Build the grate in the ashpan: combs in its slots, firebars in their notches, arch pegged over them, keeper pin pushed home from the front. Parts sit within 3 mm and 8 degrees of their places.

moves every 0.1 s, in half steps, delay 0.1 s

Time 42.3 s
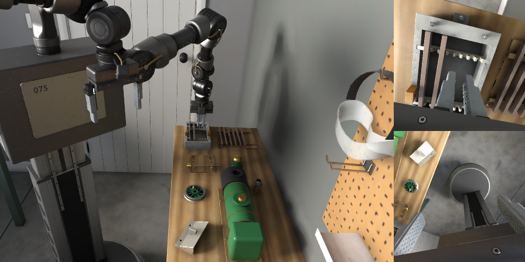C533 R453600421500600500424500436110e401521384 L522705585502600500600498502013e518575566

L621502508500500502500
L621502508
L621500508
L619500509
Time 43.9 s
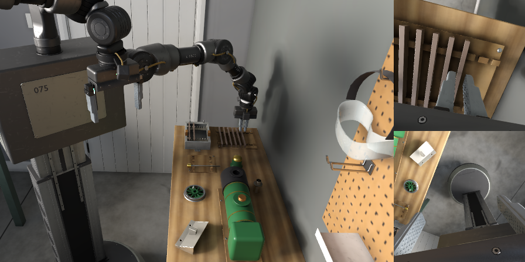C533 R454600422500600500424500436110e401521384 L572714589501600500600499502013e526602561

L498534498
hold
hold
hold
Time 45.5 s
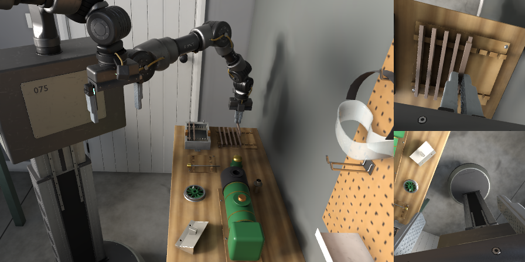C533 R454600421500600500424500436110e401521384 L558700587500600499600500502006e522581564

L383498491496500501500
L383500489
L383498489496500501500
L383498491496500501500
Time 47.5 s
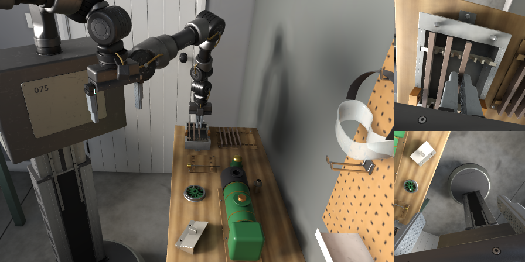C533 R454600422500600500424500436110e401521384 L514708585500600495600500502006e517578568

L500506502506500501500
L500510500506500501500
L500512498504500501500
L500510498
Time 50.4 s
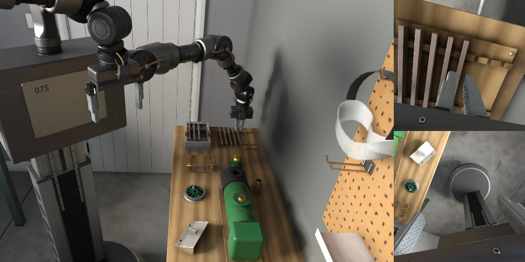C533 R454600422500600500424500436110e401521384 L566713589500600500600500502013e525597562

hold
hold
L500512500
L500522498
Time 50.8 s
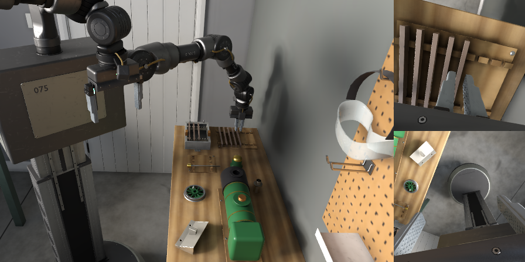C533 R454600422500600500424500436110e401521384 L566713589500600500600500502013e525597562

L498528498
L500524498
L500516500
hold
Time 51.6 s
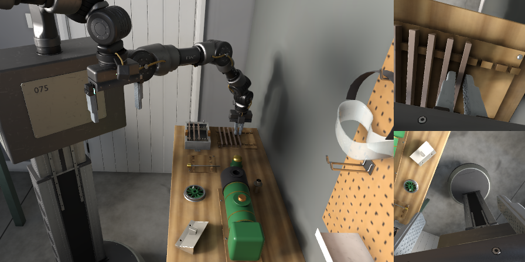C533 R454600422500600500424500436110e401521384 L566718588500600500600500502013e526602561

L500500500
L500500500
L500484500
L500458500
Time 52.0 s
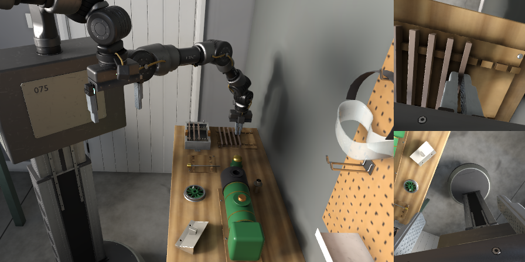C533 R454600422500600500424500436110e401521384 L566718588500600500600500502006e526602561

L494428499
L479406498
L450416495
L418446491498498498500e462414525
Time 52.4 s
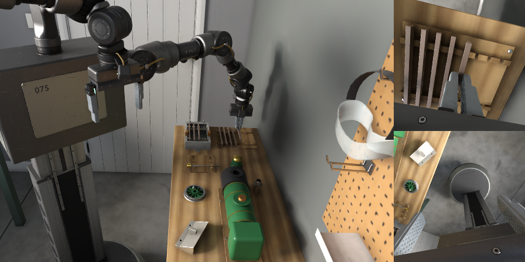C533 R454600422500600500424500436110e401521384 L564704588500600500600500501006e522585564

L393480489496498501500
L385496488494500501500
L383500489494500501500
L385498488
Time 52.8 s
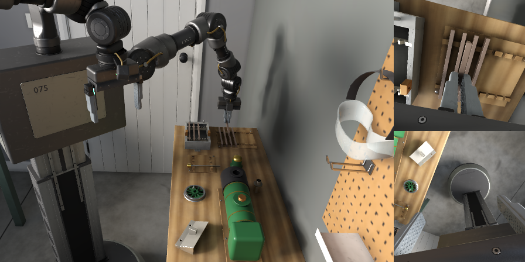C533 R454600422500600500424500436110e401521384 L544700586500600498600500502006e515574568

L391498489496500501500
L401502489
L426516492
L460534496498500500500
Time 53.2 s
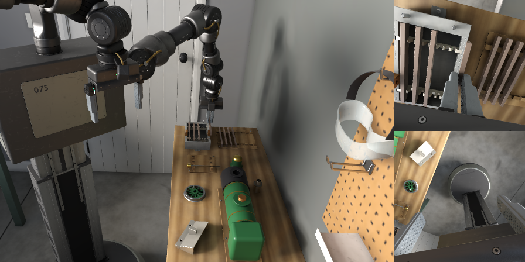C533 R454600422500600500424500436110e401521384 L523701584500600496600500502006e512571570

L487538499
L500524500
hold
L498498498
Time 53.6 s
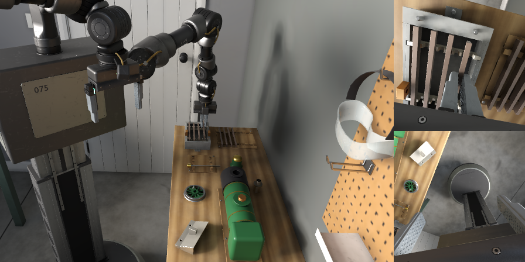C533 R454600422500600500424500436110e401521384 L521707584500600495600500502006e514575570

hold
hold
hold
L502506502
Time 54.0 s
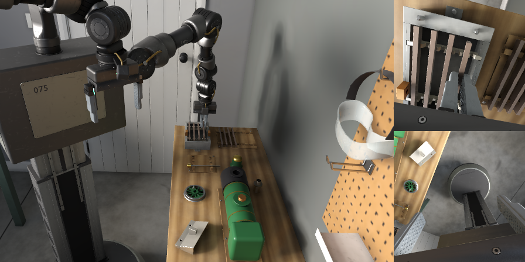C533 R454600422500600500424500436110e401521384 L520706584500600495600500502006e514575570

L500510502
L499510504
L499506506502498500500
L501504504504498499500
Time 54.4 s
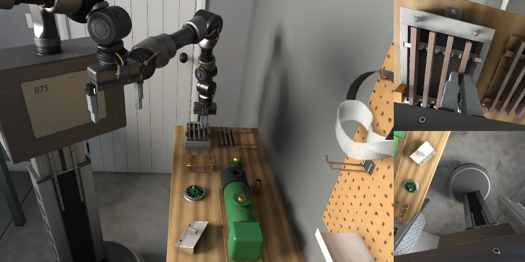C533 R454600422500600500424500436110e401521384 L520708584500600495600500502006e514577570

L500506502506500499500
L498510500506500501500
L498514498504500501500
L500510498
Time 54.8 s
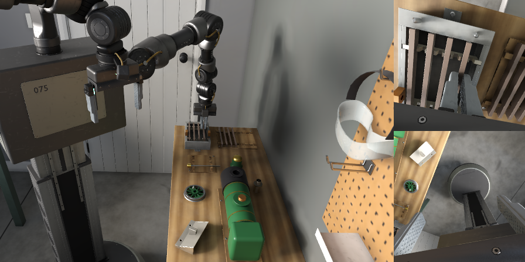C533 R454600421500600500424500436110e401521384 L520710584500600499600500502006e515579570

hold
hold
hold
hold
L500500500500500500510
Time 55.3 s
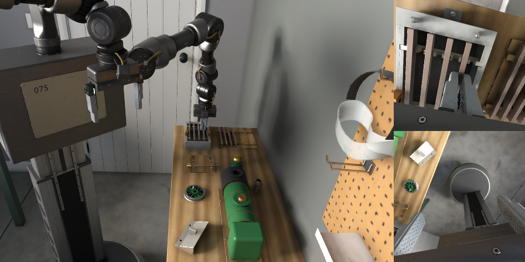C533 R454600422500600500424500436110e401521384 L520711584500600499600500502006e516579570

L500500500500500500507
hold
hold
L500496500
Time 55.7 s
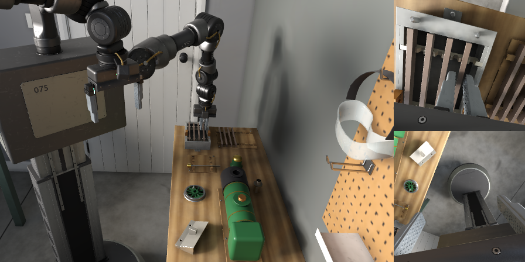C533 R454600422500600500424500436110e401521384 L520711584500600499600500502013e516579570

L511478502
L529462502
L565468506
L596486510
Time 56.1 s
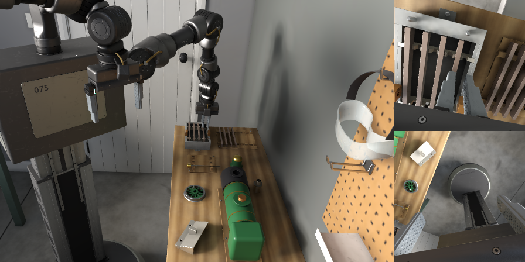C533 R454600422500600500424500436110e401521384 L526706585500600500600500502013e514575569

L617500511
L621504512502502500500
L619508511
L611510510
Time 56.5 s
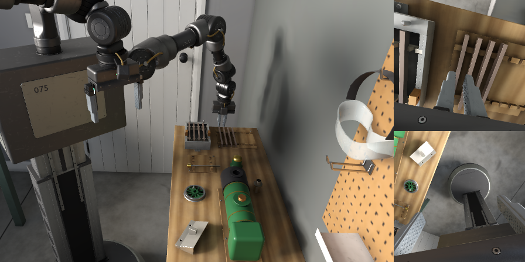C533 R454600422500600500424500436110e401521384 L549706587500600500600500502013e519582567

L579524507
L544536505
L516532500
L506514501
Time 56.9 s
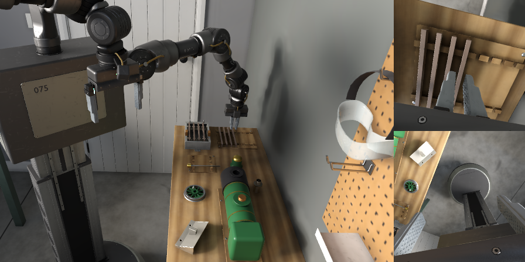C533 R454600422500600500424500436110e401521384 L560712588500600500600500502013e523593564

hold
hold
hold
hold
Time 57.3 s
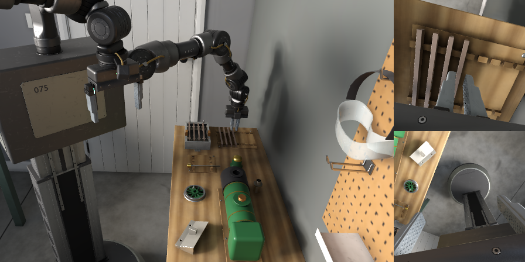C533 R454600422500600500424500436110e401521384 L560712588500600500600500502013e523593564

L500512500
L500524500
L498530498
L500524500
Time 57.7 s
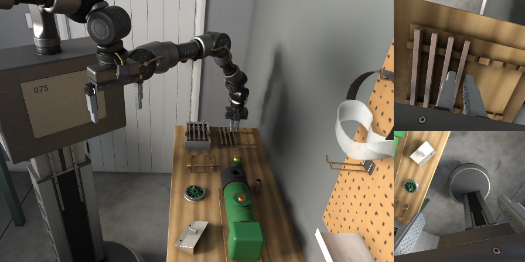C533 R454600422500600500424500436110e401521384 L560716588500600500600500502013e524596563

L498514500
hold
hold
hold
L500500500500500500487
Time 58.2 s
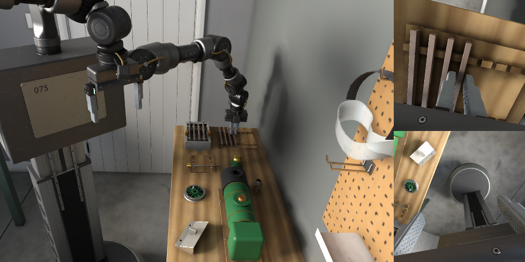C533 R454600422500600500424500436110e401521384 L560717588500600500600500502013e524598563

hold
hold
hold
hold
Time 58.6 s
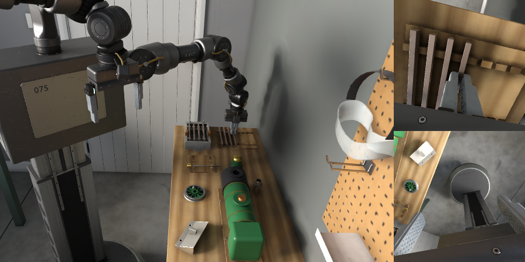C533 R454600422500600500424500436110e401521384 L560718588500600500600500502006e524598563

hold
L500484500
L500458500
L494430499
L479410496
L454418494498500500500
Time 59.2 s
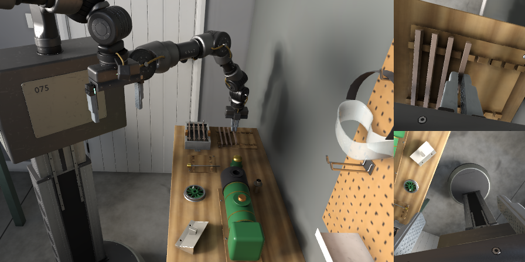C533 R454600422500600500424500436110e401521384 L560709588500600501600500502006e522587565

L423448492
L399482489496500501500
L390496491496498501500
L388498492496498501500e465466520
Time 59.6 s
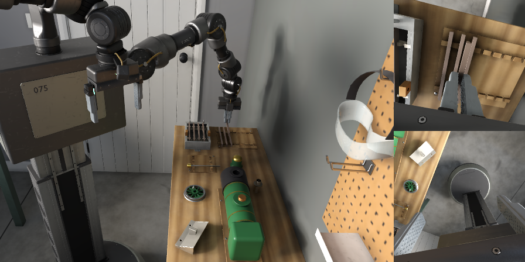C533 R454600422500600500424500436110e401521384 L545700587500600499600500502006e515574568

L388498492496500501500
L387498490496500501500
L387498490496500501500
L395500490
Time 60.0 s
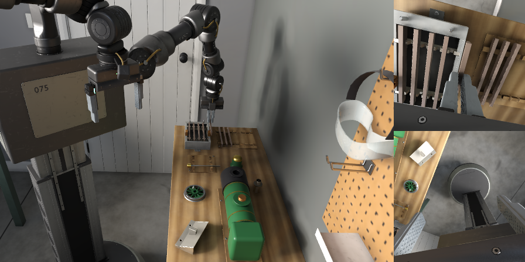C533 R454600422500600500424500436110e401521384 L523700585500600497600500502006e509569571

L406502492498500500500
L429514493498500500500
L460532496
L485536497
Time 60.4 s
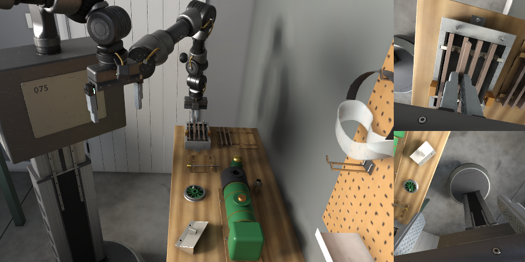C533 R454600422500600500424500436110e401521384 L506702584501600496600500502006e508571573

hold
hold
hold
L498498498
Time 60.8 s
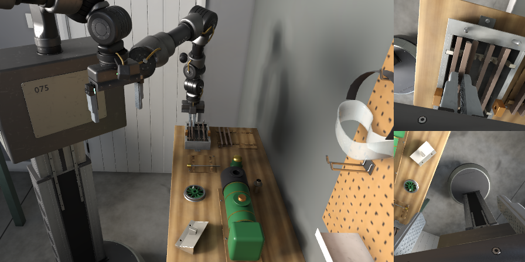C533 R454600422500600500424500436110e401521384 L505706584500600496600500502006e509574573

hold
hold
L500506500
L500512502
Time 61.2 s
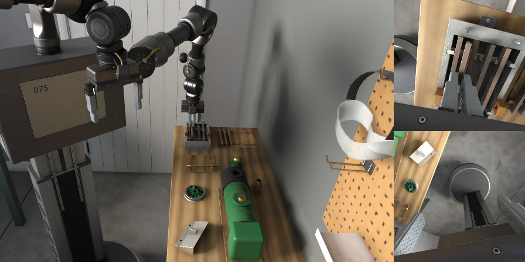C533 R454600422500600500424500436110e401521384 L505706584500600496600500502006e509575573

L499510504
L500506508
L499504506502500500500
L498506502504500499500
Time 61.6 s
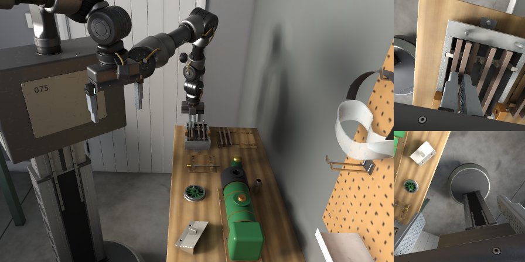C533 R454600422500600500424500436110e401521384 L505708584500600495600500502006e510577573

L498506500508500500500
L500506498
hold
L500502498500500500500
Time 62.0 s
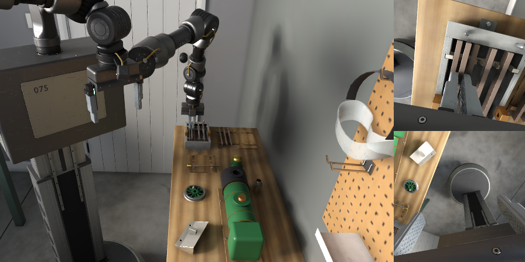C533 R454600422500600500424500436110e401521384 L505709584500600499600500502006e511578573

L498500500
hold
hold
hold
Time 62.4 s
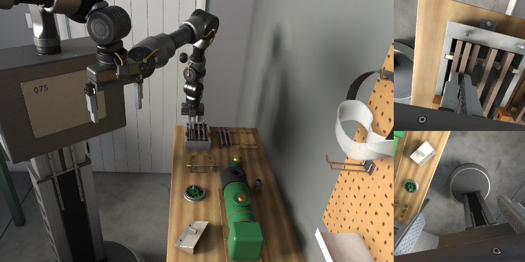C533 R454600422500600500424500436110e401521384 L505709584500600500600500502006e511578573

L500500500500500500510
L500500500500500500507
hold
hold
L502496500
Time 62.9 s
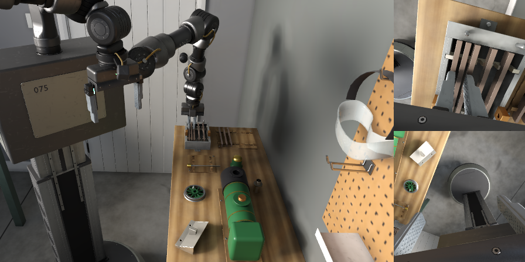C533 R454600422500600500424500436110e401521384 L505709584500600500600500502013e511578573

L512480499
L527464502
L560468503
L590488507
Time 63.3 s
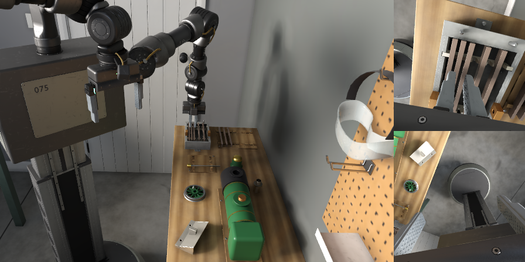C533 R454600422500600500424500436110e401521384 L509705585500600500600500502013e510572573

L612504508
L619508509
L619508509
L615506510
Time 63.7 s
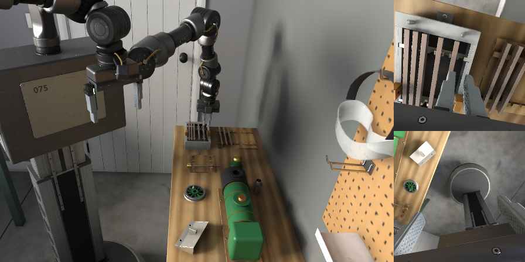C533 R454600422500600500424500436110e401521384 L530705586500600499600500502013e514576570

L610506509
L604510508
L577526506
L544540503
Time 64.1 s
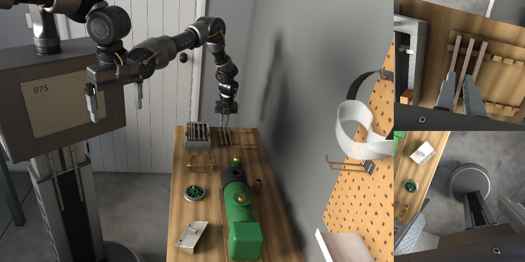C533 R454600422500600500424500436110e401521384 L551707588500600499600500502013e520586567

L515532501
L504514501
hold
hold
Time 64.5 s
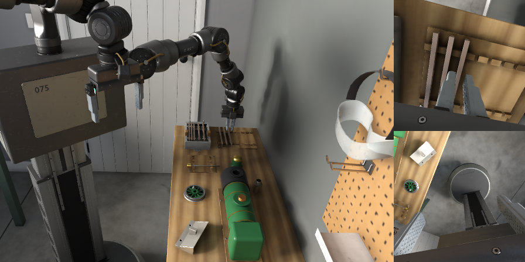C533 R454600422500600500424500436110e401521384 L555712588500600499600500502013e521590566

hold
hold
L500512500
L498522500502502500500
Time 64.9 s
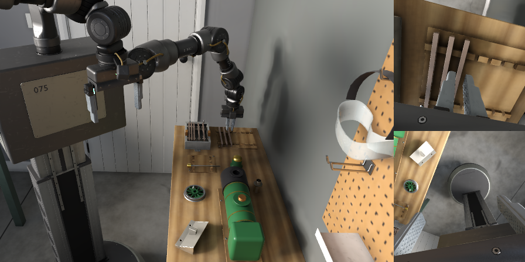C533 R454600422500600500424500436110e401521384 L555712588500600499600500502013e522591566

L498528498
L500524498
L500516500
hold
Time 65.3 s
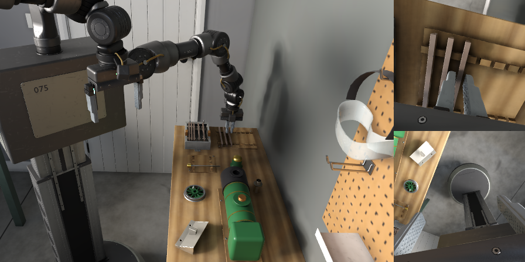C533 R454600422500600500424500436110e401521384 L555717588500600500600500501013e523595565

hold
hold
L500498500500500500487
hold
hold
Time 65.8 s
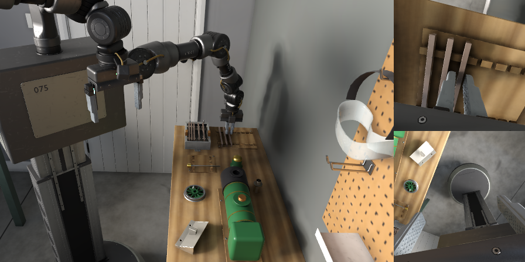C533 R454600422500600500424500436110e401521384 L555718588500600500600500501013e523595565

hold
hold
hold
L500486498
L500460498
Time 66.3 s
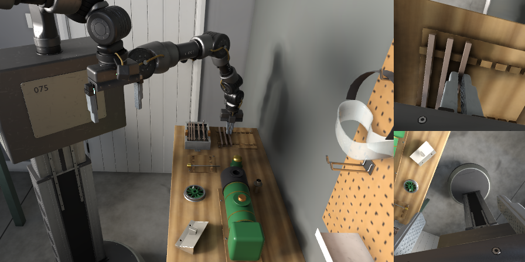C533 R454600422500600500424500436110e401521384 L555718588500600500600500502006e523595565

L494430499
L481410498
L454418496498500500500e458416524
L423448492496500501500
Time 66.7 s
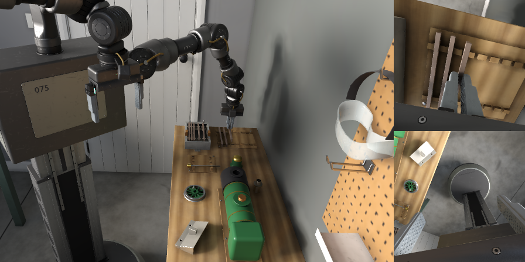C533 R454600422500600500424500436110e401521384 L553704588500600501600500501006e517580568

L399480489
L391494489496498501500
L391498487496498499500
L391500487494500499500
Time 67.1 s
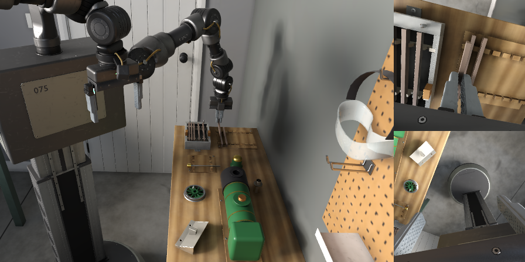C533 R454600422500600500424500436110e401521384 L534700586500600499600500502006e510571572

L395500488
L406502490496500501500
L429514493
L460532496
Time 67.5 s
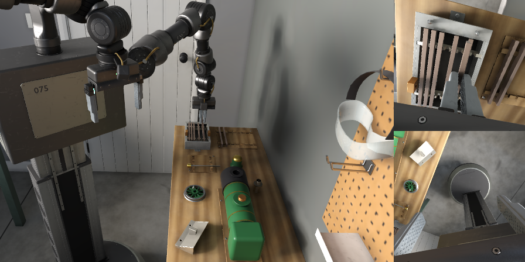C533 R454600422500600500424500436110e401521384 L514701584501600496600499502006e506569574

L487536499
hold
hold
L498498498
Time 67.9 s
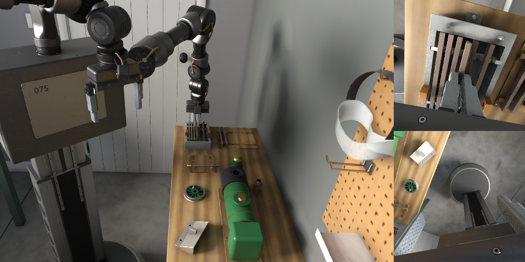C533 R454600422500600500424500436110e401521384 L512706584500600495600500502006e507574574

hold
hold
hold
L502506502
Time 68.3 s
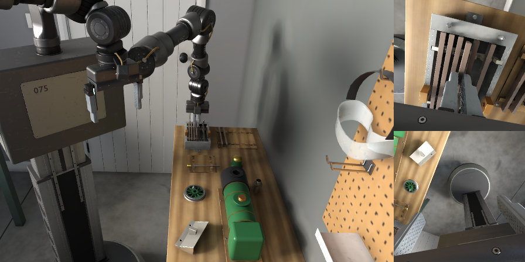C533 R454600422500600500424500436110e401521384 L511706584500600496600500502006e507574574

L500510502
L499510504
L498506509
L499506506502500500500
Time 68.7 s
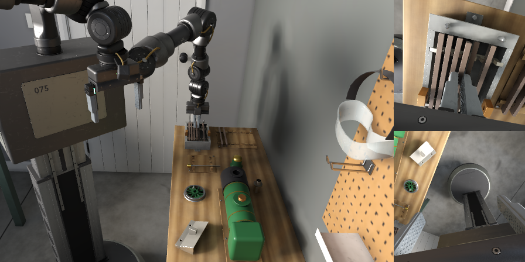C533 R454600422500600500424500436110e401521384 L511708584500600496600500502006e508576575

L500506502506500501500
L500506500
L500506498506500501500
hold
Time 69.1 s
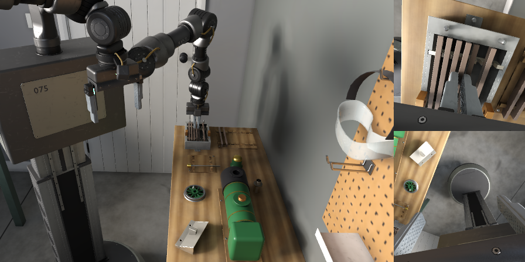C533 R454600421500600500424500436110e401521384 L511709584500600499600500502006e509577574

hold
hold
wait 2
L500500500500500500510
L500500500500500500507
